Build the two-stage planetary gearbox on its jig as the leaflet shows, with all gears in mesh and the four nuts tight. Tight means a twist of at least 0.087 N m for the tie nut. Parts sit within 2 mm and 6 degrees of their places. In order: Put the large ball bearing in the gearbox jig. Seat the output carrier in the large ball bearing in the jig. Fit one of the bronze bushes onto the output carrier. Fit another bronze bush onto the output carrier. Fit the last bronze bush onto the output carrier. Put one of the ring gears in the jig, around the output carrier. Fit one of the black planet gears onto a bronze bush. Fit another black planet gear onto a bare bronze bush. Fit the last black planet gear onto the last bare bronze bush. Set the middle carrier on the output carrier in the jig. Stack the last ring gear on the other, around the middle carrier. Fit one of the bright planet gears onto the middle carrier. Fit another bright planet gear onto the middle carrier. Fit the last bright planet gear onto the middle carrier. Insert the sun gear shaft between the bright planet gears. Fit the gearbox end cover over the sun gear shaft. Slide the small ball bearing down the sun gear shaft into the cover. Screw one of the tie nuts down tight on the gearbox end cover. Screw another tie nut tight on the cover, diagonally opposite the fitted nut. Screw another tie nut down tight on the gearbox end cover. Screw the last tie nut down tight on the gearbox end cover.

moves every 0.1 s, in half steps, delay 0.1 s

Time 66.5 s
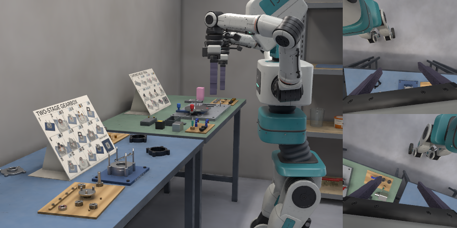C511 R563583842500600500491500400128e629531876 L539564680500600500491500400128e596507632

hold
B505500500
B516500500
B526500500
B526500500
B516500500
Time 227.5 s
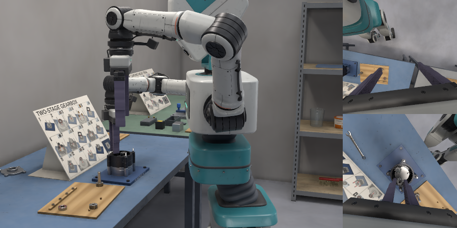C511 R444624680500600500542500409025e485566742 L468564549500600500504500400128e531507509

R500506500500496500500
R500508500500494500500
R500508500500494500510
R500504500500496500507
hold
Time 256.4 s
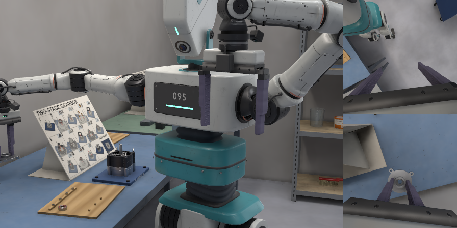C511 R339625668500600500435500424041e412554684 L535558500500600500580500440128e606500523

R539454418498468499500e505500511
R556456429500466500500e516500520
R574464448500468500500e529494533
R591472464498470499500e536492540
R600478479498470496500e548496548
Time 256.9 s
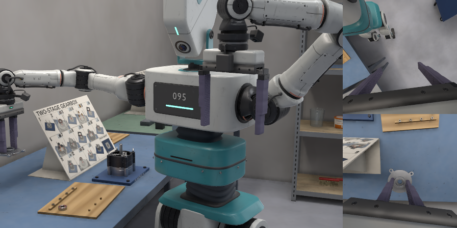C511 R356613649498600501464500407041e418553691 L535558500500600500580500440128e606500523

R604482491498472496500e550492545
R605484500499472497500e559494548
R605484507499472497500
R604484513499472497500
R601484521499474497500
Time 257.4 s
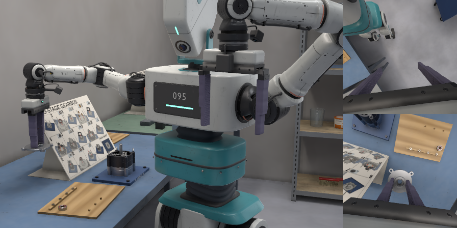C511 R384608649498600500490500400041e435551703 L535558500500600500580500440128e606500523

R594484524499474497500
R582486525501476496500
R559490520501484496500
R537494512499492497500e537482510
R517496507499496497500e521478504
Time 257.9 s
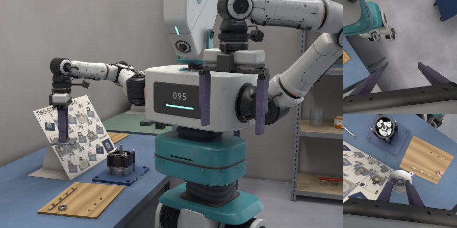C511 R403605654499600500508500400041e451549710 L535558500500600500580500440128e606500523

hold
hold
hold
R500500500 B500500495
B500500480
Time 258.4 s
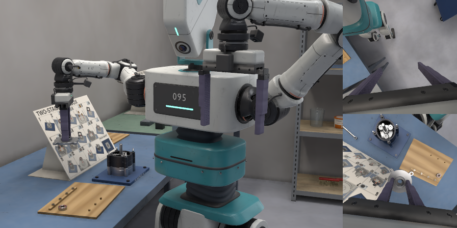C511 R403605655500600500508500400041e452548710 L535558500500600500580500440128e605501523

B500500463
R501500503 L497500501 B500500452
B500500452
B500500463
B500500481
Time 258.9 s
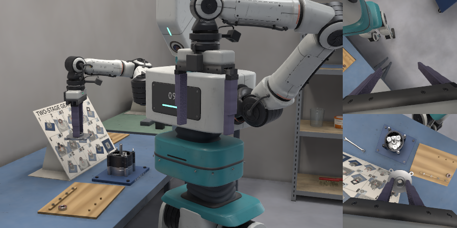C511 R411605673500600500494500400041e467548719 L519558500500600500570500429128e593500514

R499498497 B498500490
L503500499 B493500483
L502500501 B487500467
B481501452
R502500504 B477501442
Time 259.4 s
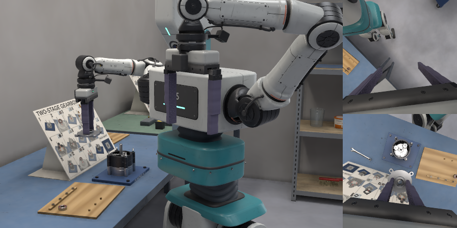C511 R423605688500600500483500402041e484548730 L510558505500600500562500421128e585501510

B475502434
R502498501 L500500500 B474502430
B474502431
B476501435
B479501442
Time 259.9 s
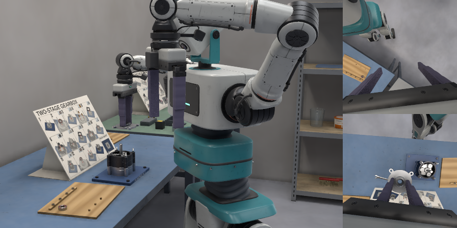C511 R455605719500600500460500408041e520548743 L497558520500600500542500409128e572500507

B482501453
B487501466
R498498499 B493500481
L499500497
R495500497
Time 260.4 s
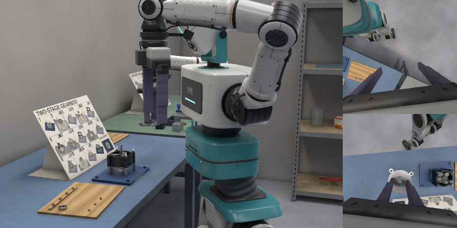C511 R476605733500600500448500414041e548548748 L491558530500600500529500404128e562500507

hold
hold
hold
hold
hold
R495500489500498500500
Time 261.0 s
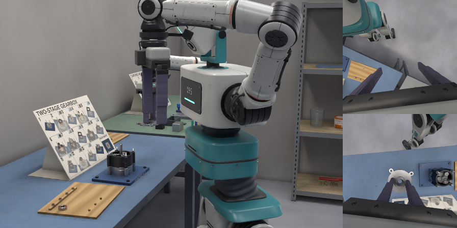C511 R475605732500600500448500414041e547548749 L491558530500600500529500404128e562501507

R489500476
R481500456500494500500
R471502438500492500500
R462502423500490500500
R458502415500488500500
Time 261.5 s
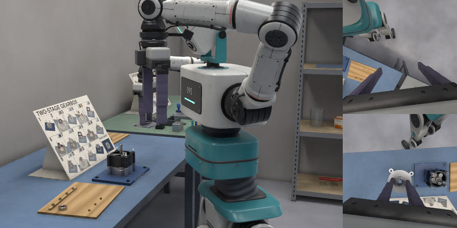C511 R469605721500600501453501412041e534548752 L491558530500600500529500404128e562501507

R458504410498488499500
R458504410497488501500
R457502412499488502500
R457502412499488502500
R457504412499488502500
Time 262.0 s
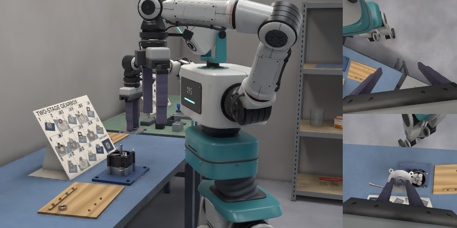C511 R457606697500600501463501407041e502552752 L491558530500600500529500404128e562501507

R461508417499490502500
R473532442499492502500
R487554472
R496548492
R500530500
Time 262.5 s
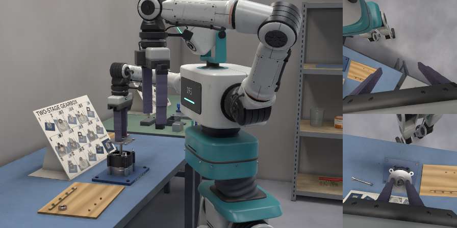C511 R450613681500600501470500405041e486558746 L491558529500600500529500404128e562501507

R502514501
hold
R500500500
hold
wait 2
R500502500
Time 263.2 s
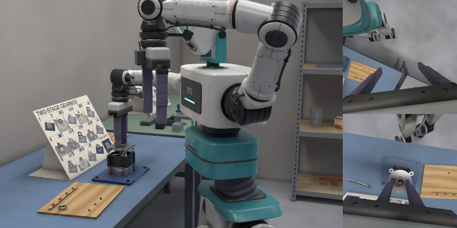C511 R450618681499600500470500405041e487558746 L491558530500600500529500404128e562501507

R500506500499500497500
R500508500
R500508500500500500500
R500508500
R500506500
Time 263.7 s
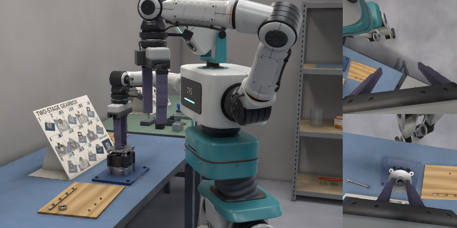C511 R450620681500600500470500405041e487559746 L491558530500600500529500404128e562501507

hold
hold
hold
R500508500
R500516500
R500516500
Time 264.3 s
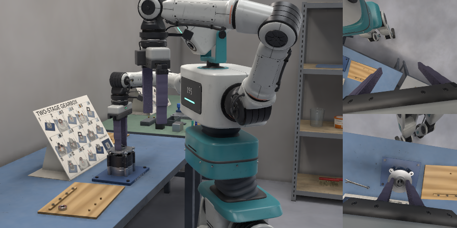C511 R450622681500600500470500405041e487559746 L491558530500600500529500404128e562501507

R500510500500500500510
R500506500500500500509
R500502500
hold
hold
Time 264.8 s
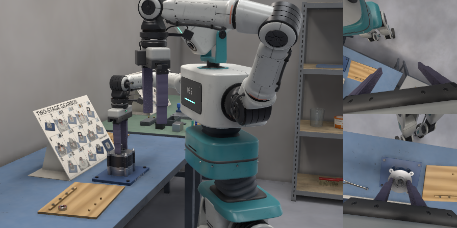C511 R450624681500600500470500405050e487559746 L491558530500600500529500404128e562501507

hold
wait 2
R500488500
R500472500
R499448494
R494434484
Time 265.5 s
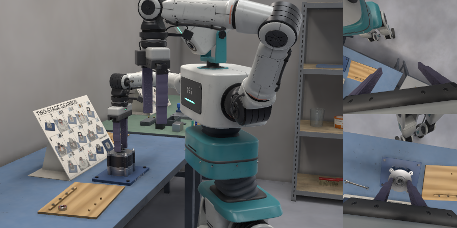C511 R450619681500600500470500405050e486559746 L491558530500600500529500404128e562501507

R482454455e439508465
R471482428500500500492e418514446
R464508412
R464522409
R464528409
